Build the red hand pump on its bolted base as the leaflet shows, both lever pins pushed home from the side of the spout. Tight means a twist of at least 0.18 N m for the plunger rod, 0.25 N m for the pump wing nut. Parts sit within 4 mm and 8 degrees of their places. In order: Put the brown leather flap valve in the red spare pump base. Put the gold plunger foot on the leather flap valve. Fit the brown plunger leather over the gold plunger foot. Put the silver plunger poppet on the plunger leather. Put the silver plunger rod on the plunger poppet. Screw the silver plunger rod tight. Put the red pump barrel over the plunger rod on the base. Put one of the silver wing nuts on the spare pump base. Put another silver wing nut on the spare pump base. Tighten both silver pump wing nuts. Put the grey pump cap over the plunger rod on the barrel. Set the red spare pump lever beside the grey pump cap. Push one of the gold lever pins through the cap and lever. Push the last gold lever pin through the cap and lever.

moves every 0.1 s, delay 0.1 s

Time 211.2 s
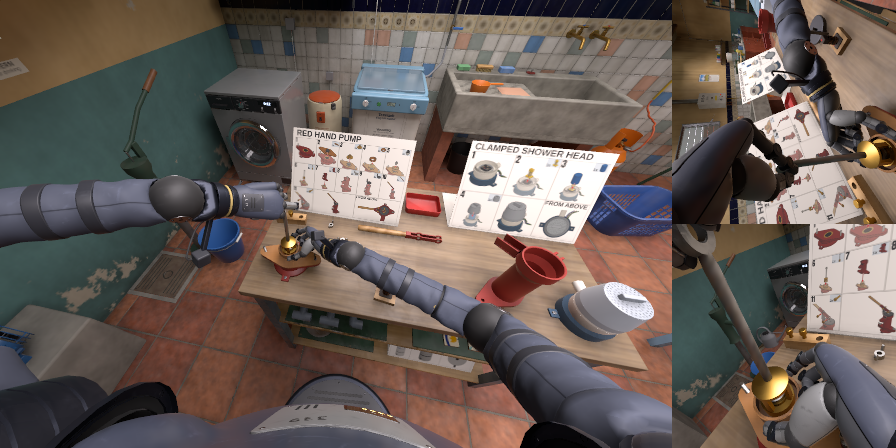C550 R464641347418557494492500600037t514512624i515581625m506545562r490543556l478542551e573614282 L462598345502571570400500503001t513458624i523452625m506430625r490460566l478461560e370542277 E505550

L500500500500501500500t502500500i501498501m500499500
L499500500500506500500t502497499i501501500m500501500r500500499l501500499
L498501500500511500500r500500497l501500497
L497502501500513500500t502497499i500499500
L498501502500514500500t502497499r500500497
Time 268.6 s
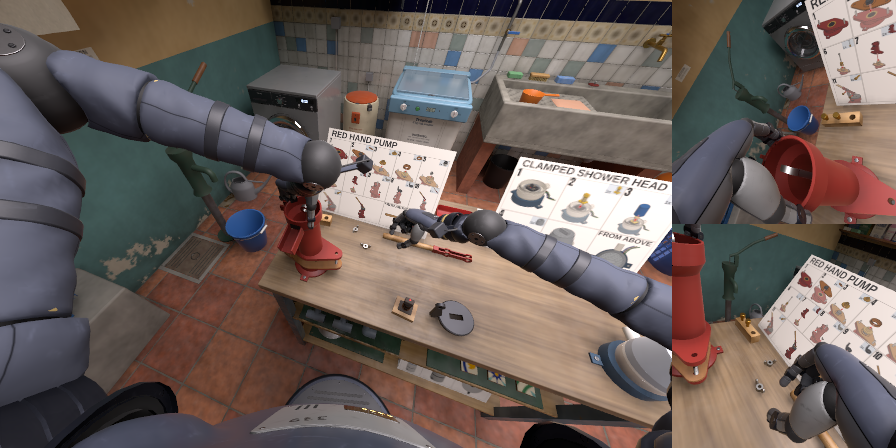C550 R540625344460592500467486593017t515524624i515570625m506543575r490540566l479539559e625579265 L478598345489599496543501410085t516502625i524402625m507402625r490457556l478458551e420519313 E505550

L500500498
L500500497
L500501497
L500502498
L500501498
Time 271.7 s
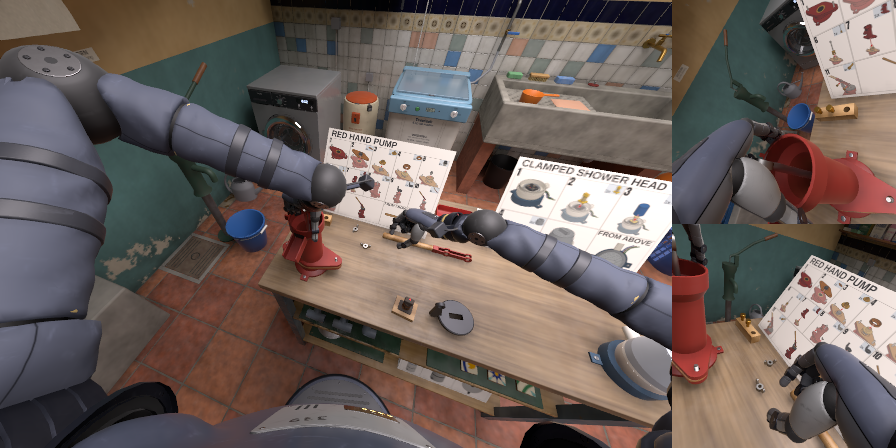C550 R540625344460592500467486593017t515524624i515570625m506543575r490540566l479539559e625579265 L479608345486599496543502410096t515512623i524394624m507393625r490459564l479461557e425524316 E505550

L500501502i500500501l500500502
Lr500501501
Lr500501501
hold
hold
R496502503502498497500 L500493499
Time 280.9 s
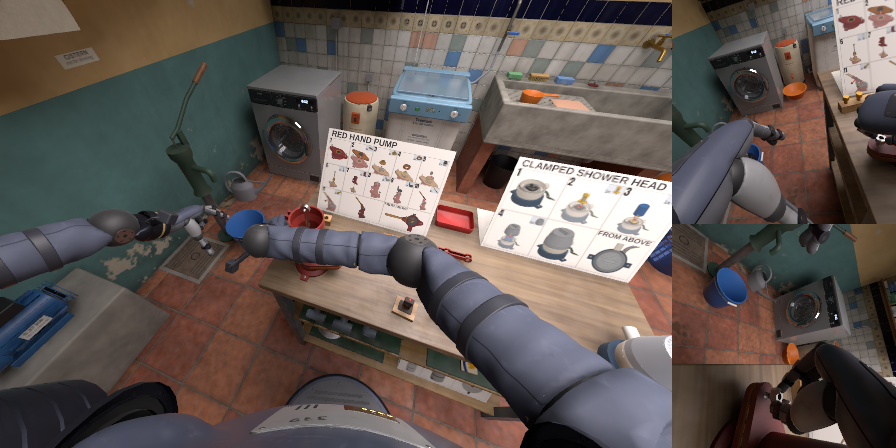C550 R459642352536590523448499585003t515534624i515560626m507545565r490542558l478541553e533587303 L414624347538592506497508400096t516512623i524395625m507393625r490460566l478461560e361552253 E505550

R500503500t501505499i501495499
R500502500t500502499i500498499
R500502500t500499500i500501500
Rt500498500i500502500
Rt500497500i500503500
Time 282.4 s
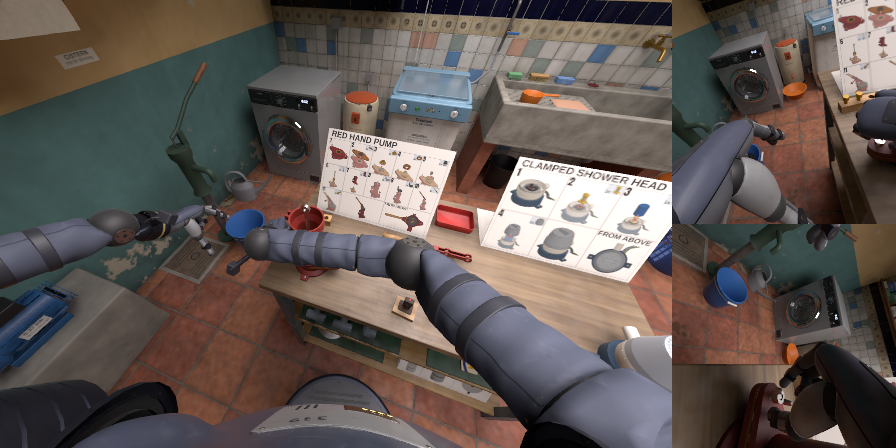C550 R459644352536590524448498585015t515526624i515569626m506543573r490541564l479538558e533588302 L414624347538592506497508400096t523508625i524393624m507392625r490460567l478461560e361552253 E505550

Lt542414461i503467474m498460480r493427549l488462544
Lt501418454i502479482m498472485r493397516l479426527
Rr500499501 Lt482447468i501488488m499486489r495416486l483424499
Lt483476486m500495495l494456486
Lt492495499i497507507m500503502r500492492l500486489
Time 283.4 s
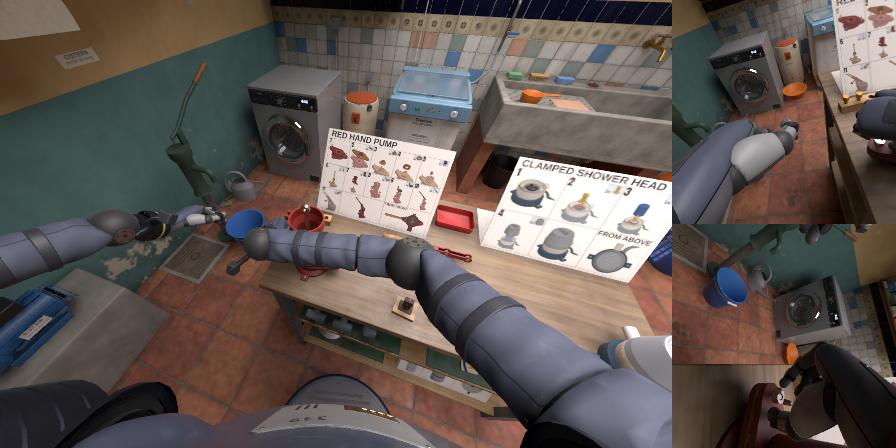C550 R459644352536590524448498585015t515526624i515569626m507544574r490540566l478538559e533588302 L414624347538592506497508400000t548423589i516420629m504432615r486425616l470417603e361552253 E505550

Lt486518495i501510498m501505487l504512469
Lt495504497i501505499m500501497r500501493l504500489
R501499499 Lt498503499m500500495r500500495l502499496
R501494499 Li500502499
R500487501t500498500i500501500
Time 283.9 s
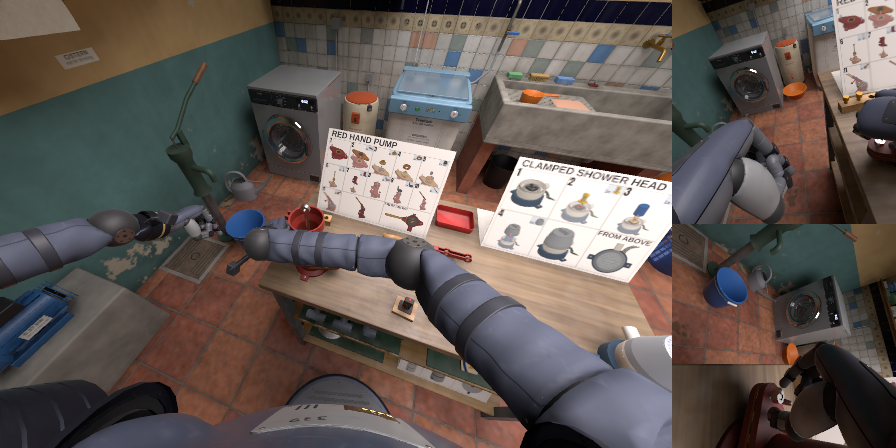C550 R459643352536590524448498585015t515526624i515569626m507544574r490540566l478538559e533588302 L414624347538592506497508400000t523454581i517451625m506456577r490460568l477461561e361552253 E505550

R498476507500503503500
R496466513500506507500 Lt499500500
R493460522499509511500e496482507
R493459530499513514500e495472509 L501500500i500498501
R500461536499516518500e501465513 L505501502
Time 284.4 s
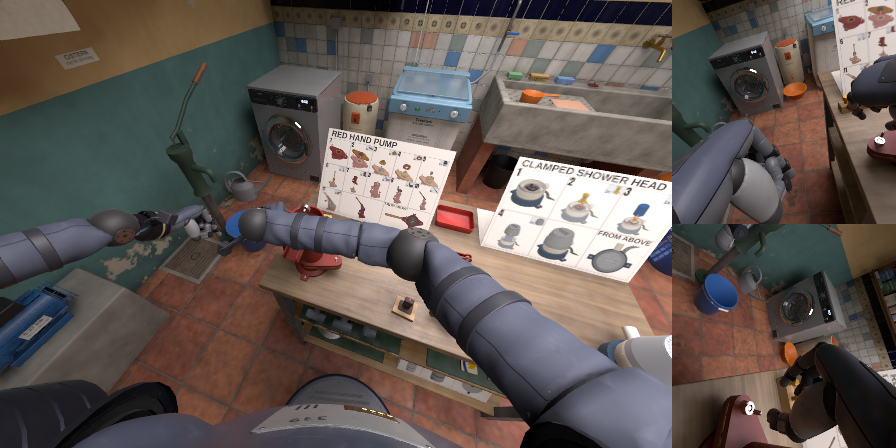C550 R457630358529593521456494589017t515524624i515570626m507544574r490540566l478538559e532582305 L414624347538592506497508400000t521456580i518454624m506456574r490460566l478461560e361552253 E505550

R512466538499517520500e513466515 L510502505
R529479537500516519500e528481513 L520504510
R542493533500515518500e541492510 L529506516
R549503529499514517500e546502506 L537507520e511501539
R551507526499513515500e545508502 L542508522
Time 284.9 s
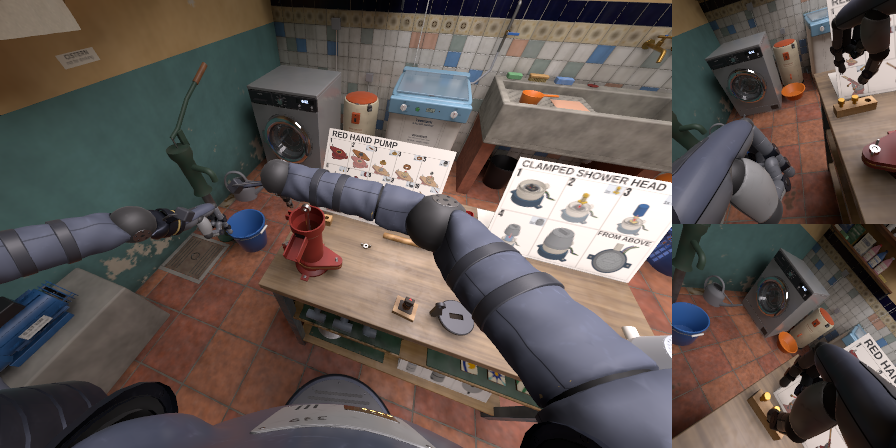C550 R465616376502599515487486598017t515524624i515570626m507544574r490540566l478538559e543570312 L422626351538592506497508400000t521456580i518452625m506456574r490460566l478461560e364551262 E505550

R551511519499513514500e546514497 L540509521
R552514511499513514500e548517493 L534507519
R551518499499511513500e551520488 L524505513
R549521487500510512500e551527481 L516503507
R543524475500509510500 L507501503
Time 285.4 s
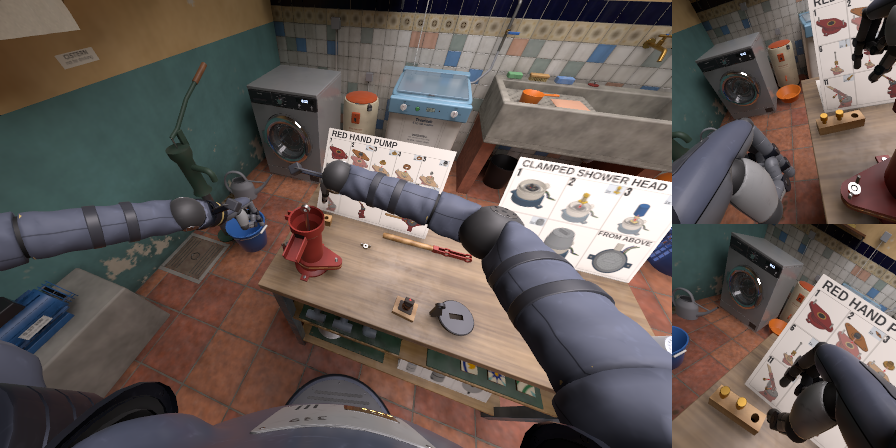C550 R492622384478597515514488598017t515524624i515570626m507544574r490540566l478538559e568577309 L441630361538592506496508400000t521456580i518452625m506456574r490460566l478461560e371554280 E505550

R538525468499508509500
R536525466499507508500
R536526466499508509500
R536527469499510511500
R535526472499511513500e534517463
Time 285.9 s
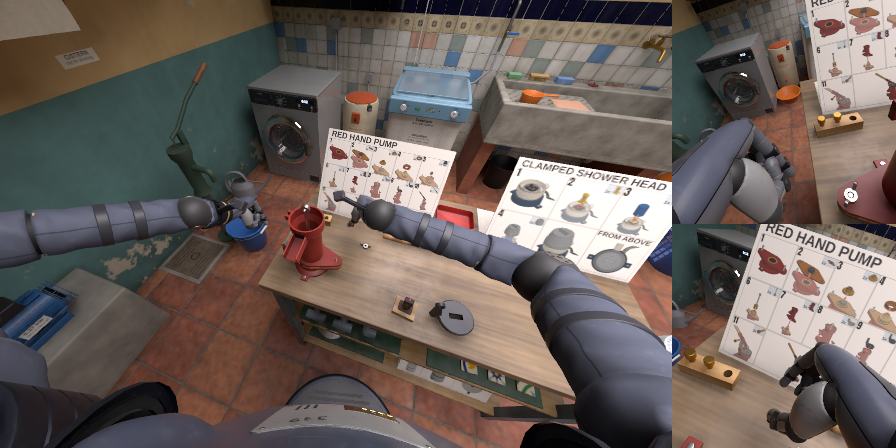C550 R514637367463591519533494594017t515524624i515570626m507544574r490540566l478538559e596593290 L442630362538592506497508400000t521456580i518452625m506456574r490460566l478461560e372554282 E505550

R526526479500509511500e524513470
R516526488500506507500
R506523495499503503500 L500500500
R502517499
R500509500
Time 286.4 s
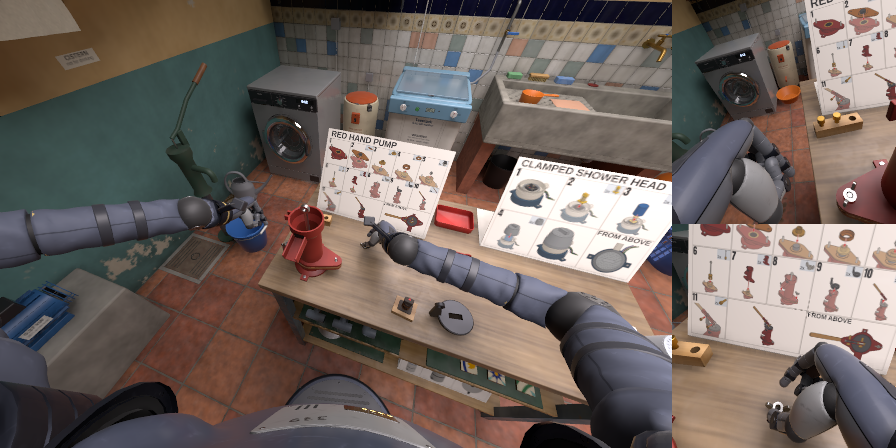C550 R524649360453585524544500590017t515524624i515570626m507544574r490540566l478538559e602598281 L442630362538592507497508400000t521456580i518452625m506456574r490460566l478461560e372554282 E505550

R500504500500500500500
hold
hold
hold
Le499504498
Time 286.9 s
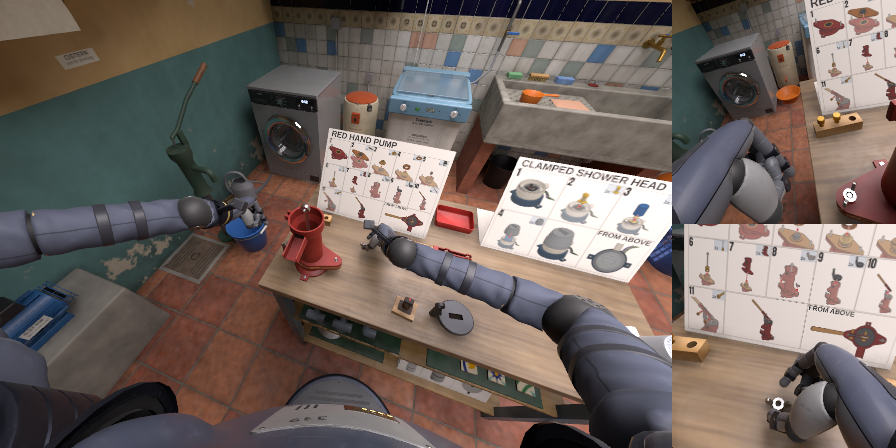C550 R524651360453585524545500590017t515524624i515570626m507544574r490540566l478538559e601599280 L442630362538592506497508400000t521456580i518452625m506456574r490460566l478461560e372554282 E505550

Le498511495
Le497514493
Le498514494
Le498515493
Le498517492
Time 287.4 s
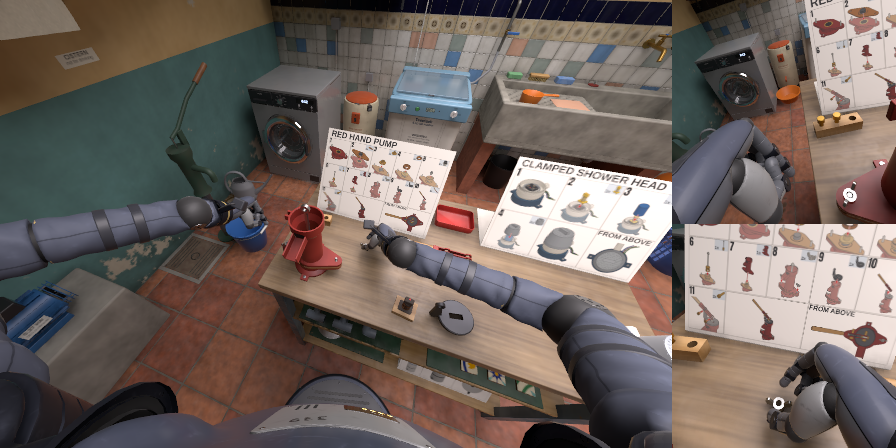C550 R524651360453585523544500590017t515524624i515570626m507544574r490540566l478538559e601599280 L442630362538592506497508400000t521456580i518452625m506456574r490460566l478461560e371561279 E505550

Le499518492
Le500518493
Le500516493
Le501516494
Le502519493
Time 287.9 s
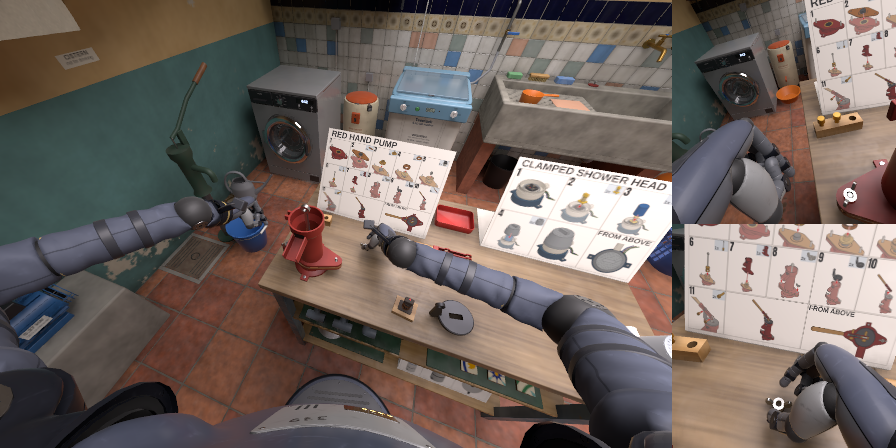C550 R524651360453585523544500590017t515524624i515570626m507544574r490540566l478538559e601599280 L442630362538592506497508400000t521456580i518452625m506456574r490460566l478461560e371568276 E505550

L500500500e502518493
Le503519493
Le504520493
Le506522493
Le507523493
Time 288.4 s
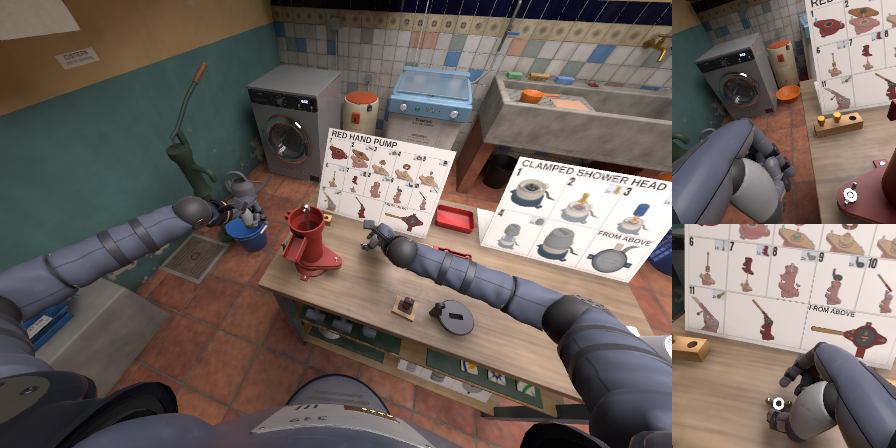C550 R524651360453585523544500590017t515524624i515570626m507544574r490540566l478538559e601599280 L442630362538592506497508400000t521456580i518452625m506456574r490460566l478461560e373581272 E505550

Le508524492
Le510526492
Le513528492
Le515528492
hold
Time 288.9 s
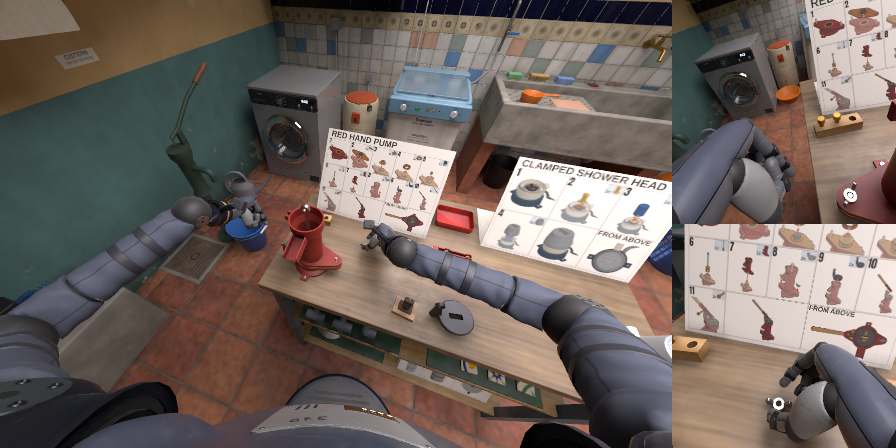C550 R524651360453585523544500590017t515524624i515570626m507544574r490540566l478538559e601599280 L442630362538592506497508400000t521456580i518452625m506456574r490460566l478461560e379595267 E505550

Le505508498
hold
hold
hold
R500503500
R501506500
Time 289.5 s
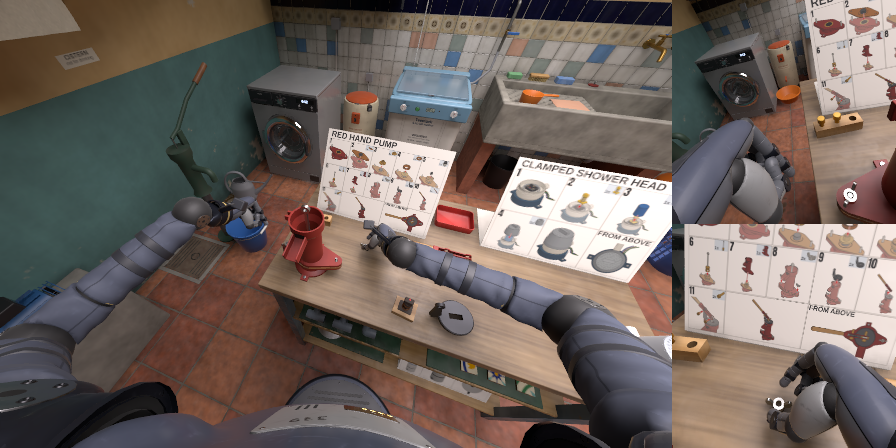C550 R524651360453585524544500590017t515524624i515570626m507544574r490540566l478538559e601600280 L442630362538592506497508400000t521456580i518452625m506456574r490460566l478461560e380597267 E505550

R501510500
R500511501
R500510501
R500507501t500504500i500494500
R501504500t500505500i500493500
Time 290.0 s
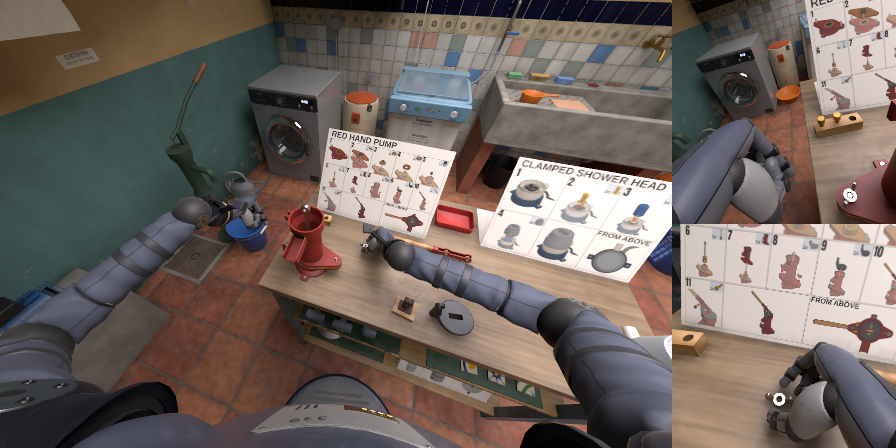C550 R524656360453585523544500590017t515524624i515570626m507544574r490540566l478538559e600601279 L442630362538592506497508400000t521456580i518452625m506456574r490460566l478461560e380597267 E505550

R501502500t500505500i500493500
Rt500505500i501493499
Rt500504500i501493500
Rt500504500i501493500
Rt499505500i500495500
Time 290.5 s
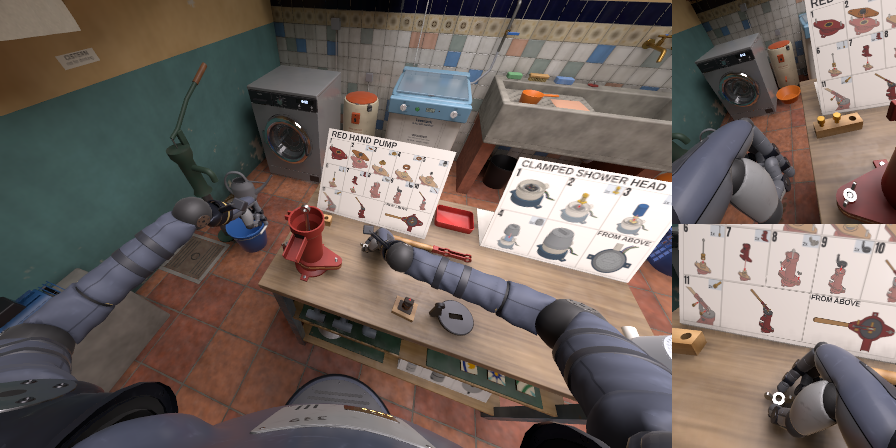C550 R524657360453585524544500590007t516530625i516560626m507544574r490540566l478538559e600602279 L442630362538592507497508400000t521456580i518452625m506456574r490460566l478461560e380597267 E505550

Rt500503499i501496498
Rt500509497i501491496m500500498r500501498l501501499
R500502500t501514495i503486494m500500497r500500497l501501497
Rt500516495m500500497
Rm500500497r500500497l501500497
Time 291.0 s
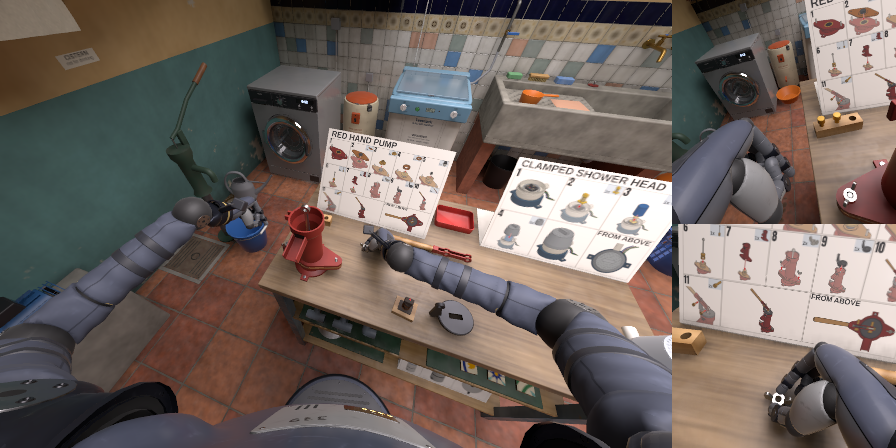C550 R524657360453585523544500590004t516531624i516557625m507544572r490540564l479539557e600602279 L442630362538592506497508400000t521456580i518452625m506456574r490460566l478461560e380597267 E505550

Rt500514496m500500497r500500497l501500498
R500500500m500500497l500500498
R500495500m500500497r500500497l500500498 L502501500502504501500
R499487500t500512496i501489496m500500497l500500498e504493504 L506503499504510502500
R493476495500499500500t501508498i500493498m500500497r500501497l500501498e505491506 L511506496507518503500
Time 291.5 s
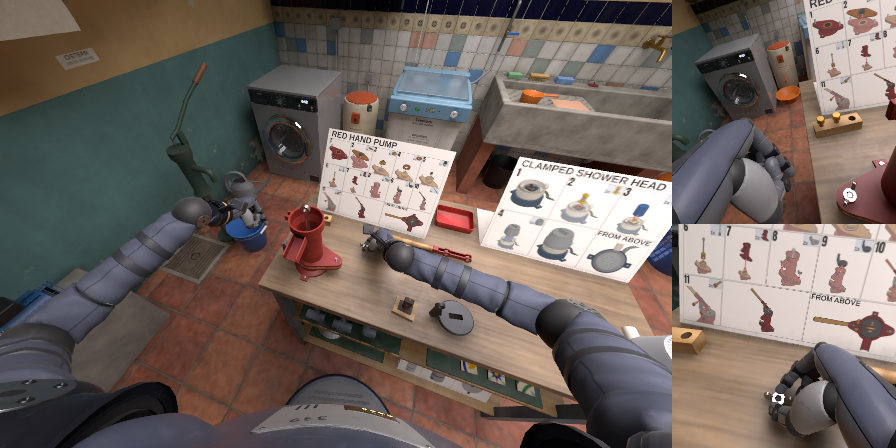C550 R524656360453585523545500590004t515532624i517557625m507544567r490540560l479539554e600601280 L443631362537593507492510401000t521456580i518452625m506456574r490460566l478461560e380596267 E505550

R485469488500498500500t501506498i500495498m500500497e503492506 L516507494510524504500
R475467480l500501499e497497506 L519508493512527504500
R468469474t501507498i501493498r500502499e490501508 L520508493512527504500
R463474470500497500500t501509498i501492498l500501499e486504508 L518508493512527504500
R463480470500495500500t501510497i501490497m500501499e484505508 L516506494511526504500
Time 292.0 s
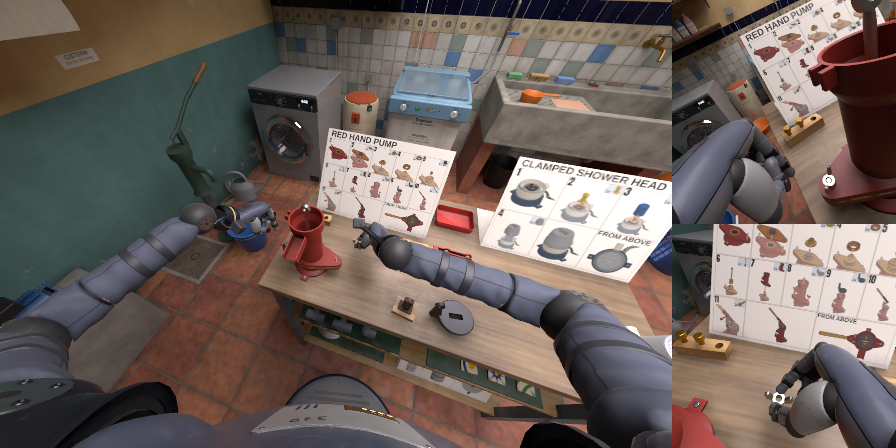C550 R514641352452585523543500590004t515532624i516558625m507544564r490541558l478541552e599599283 L451634359533594508453524415000t521456580i518452625m506456574r490460566l478461560e379595269 E505550

R467491474499493500500t502511497i502488496r499501499e486505507 L511504495509521503500
R473501480499492500500t501509498i501490497e489505504 L507502497506515502500
R485507489t501505499i501493498e494504500 L503501499503507501500
R495510496500498501500m500500501
R499509499t500506498i501494498r500500501l501500501
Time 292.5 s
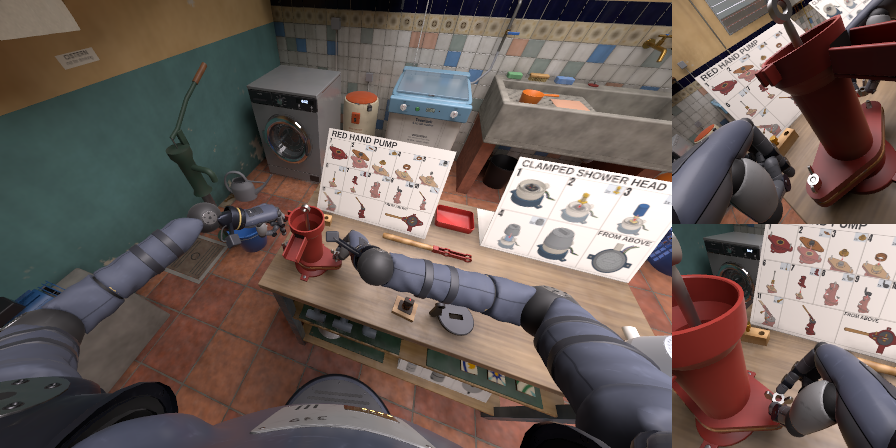C550 R499638340450585517533500594005t516532624i516557626m507545563r490543557l478541551e593602285 L456636357532594510428531438000t521456580i518452625m506456574r490460566l478461560e382596271 E505550

hold
hold
hold
R500501500501500499500
R500502499503500498500
